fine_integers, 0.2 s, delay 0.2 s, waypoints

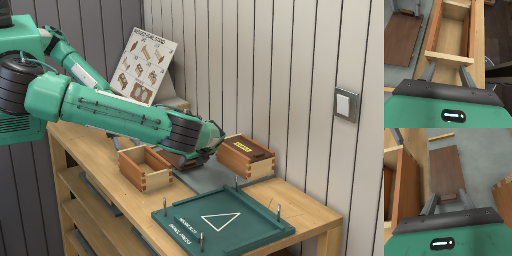R 608 61 45, -12 67 -74, 98 17 -1, 58. L 430 199 60, 11 -66 -74, -99 -17 0, 60. Base. Camera 46 -1525 861, 31 87 -38, 94 -35 -2
60838,6089,4496,-16060,-19113,-6205,5771,42956,19907,5958,19652,-16544,7513,5973,0,0,0

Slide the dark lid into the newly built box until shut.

60854,6063,4498,-16097,-19202,-6232,1771,42949,19716,5762,19719,-16638,7526,5973,-34,29,-2
